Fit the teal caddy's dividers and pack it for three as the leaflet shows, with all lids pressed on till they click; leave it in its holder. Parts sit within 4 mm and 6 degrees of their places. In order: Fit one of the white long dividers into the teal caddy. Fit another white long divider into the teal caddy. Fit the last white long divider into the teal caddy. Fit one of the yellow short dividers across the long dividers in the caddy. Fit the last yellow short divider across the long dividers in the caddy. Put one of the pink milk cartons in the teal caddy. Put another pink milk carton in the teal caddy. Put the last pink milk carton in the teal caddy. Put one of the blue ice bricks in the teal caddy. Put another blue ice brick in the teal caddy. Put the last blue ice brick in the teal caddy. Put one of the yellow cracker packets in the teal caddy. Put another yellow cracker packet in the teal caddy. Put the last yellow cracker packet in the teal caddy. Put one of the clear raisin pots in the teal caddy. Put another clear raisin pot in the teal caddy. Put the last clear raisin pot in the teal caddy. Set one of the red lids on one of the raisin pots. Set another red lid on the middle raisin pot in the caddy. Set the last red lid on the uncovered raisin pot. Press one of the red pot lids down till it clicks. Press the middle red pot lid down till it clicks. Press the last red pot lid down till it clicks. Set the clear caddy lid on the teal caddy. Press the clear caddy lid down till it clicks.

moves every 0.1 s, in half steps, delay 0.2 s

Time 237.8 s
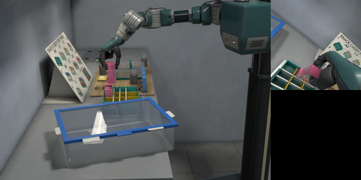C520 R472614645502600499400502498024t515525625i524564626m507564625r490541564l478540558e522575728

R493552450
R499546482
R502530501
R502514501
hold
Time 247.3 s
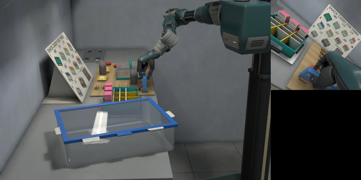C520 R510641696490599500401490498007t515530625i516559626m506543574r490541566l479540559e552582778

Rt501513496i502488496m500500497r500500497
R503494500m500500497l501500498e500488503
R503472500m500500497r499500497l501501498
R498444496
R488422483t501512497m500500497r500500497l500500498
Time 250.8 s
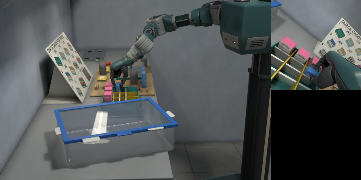C520 R478640663489599501401489499006t515531624i516559625m507545563r490543556l478542551e528587744

Rt500503499i500497499
Rt500499500i500500499
Rt500499500i500501500
Rt500498500i500502500
Rt501498500i500502500
Rt501496500i500504500
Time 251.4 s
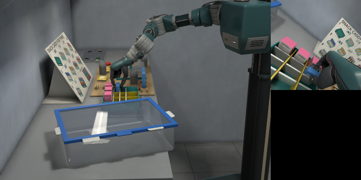C520 R478640663489599501401489498009t515529624i516560625m507545563r490543556l478542551e528587744

Rt500498500
Rm500500501r500499501l500500501
Rt500501500
Rt500501500i500501500r500500501
hold
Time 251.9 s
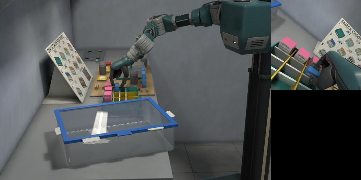C520 R478640663489599501401489498014t515526624i516565626m507545563r490542556l478542551e528587744

R506500499i499501499
hold
hold
hold
hold
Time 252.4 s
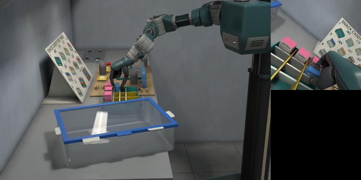C520 R478640663489599501401489498013t516527624i515565625m507545564r490542557l478542552e528587744

R503474500t500494500i500508501m500498504r500500503l500500501
R507454508t499493500i500510501m500499504r500500504l501498505
R522452534i500507500m500499508r500499503l501499503
R540468564i500502500r501497504l500499502
R551482585t500499500i500499500m500500506r500498505l501498503e541476585
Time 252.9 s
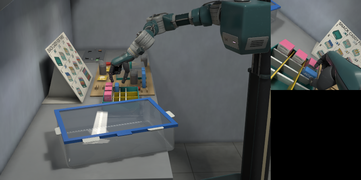C520 R479634664489599501401489498022t515522624i515574626m507543567r490542560l478540555e528585745

R558494590500498497500
R559498589r500500502l501499503
R558500590r500500501
R558500590
R558500590l500501501
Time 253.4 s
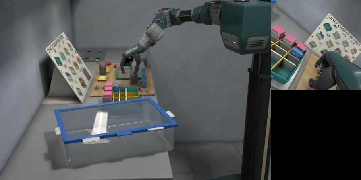C520 R494631690489599500401489498024t515520624i515574626m507543574r490540565l479538559e544579771

R556500589498500499500
R554502585
R542510561
R525516533
R510516513
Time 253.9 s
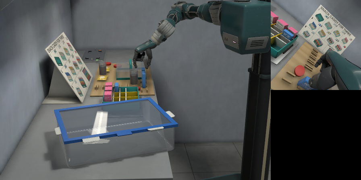C520 R507631711489599500401489498024t515520624i515574626m507543574r490540566l479539560e564574787

R505508506
hold
hold
hold
hold
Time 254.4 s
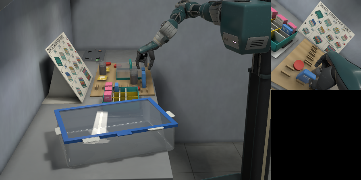C520 R510634714489599500401489498024t515520624i515574626m507543574r490540566l479539560e570572790

R501512498t500505500i500494500
R501524498
R501528498t500505500i500494500
R501526498t500504500i500494500
R502520497t500504500i500494500
R502510497t500504500i500494500
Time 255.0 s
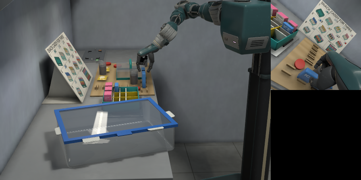C520 R509638714489599500401489498016t515525624i515568626m507543574r490540566l479539560e569573790

R503504500t500505500i501494500
Rt500505500i501494500
Rt500505500i501493500
Rt500503499i501495498
Rt500507497i501491496m500500498r500501498l500500498
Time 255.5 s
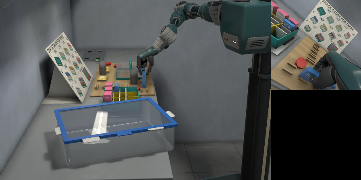C520 R509641714489599500401489498007t515530625i516561626m507543574r490540566l479539560e568574789

Rt501512496i502488495m500500497r500500497
Rm500500497l501500497
Rm500500497r500500497
R502494497m500500497r500500497l501501498
R502474497m500500497l501500498
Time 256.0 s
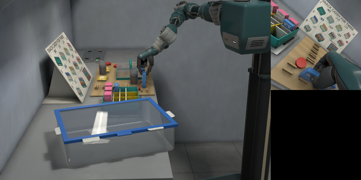C520 R509641714490599500401490498006t515530624i516558625m507544571r490540563l479539557e568574790

R499452492m500500497r500500497l500500498
R488442466
R472446437m500500497r500501497l500500498
R462456414e412516444
R458466406m500500497r500501498l500501498e406512432
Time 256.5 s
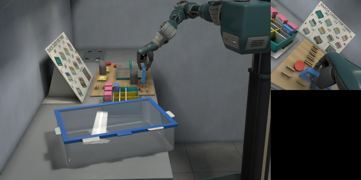C520 R507632710489599499401489498006t515530624i516558625m507544567r490540559l479540554e563574786

R459470405
R462470404
R460468403t502512497m500501498r499501499l500501499
R459470405
R459470405
